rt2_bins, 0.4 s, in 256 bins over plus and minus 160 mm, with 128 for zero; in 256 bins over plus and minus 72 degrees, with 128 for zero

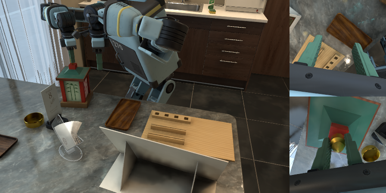R 385 -73 266, -1 -1 -100, 22 98 -1, 25. L 381 237 355, 0 0 -100, -47 -88 0, 56. Base. Camera 808 1086 783, -53 -66 -53, -79 61 3

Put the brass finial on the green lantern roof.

0 128 127 120 128 128 128 255 128 128 128 128 128 128 126 128 128 128
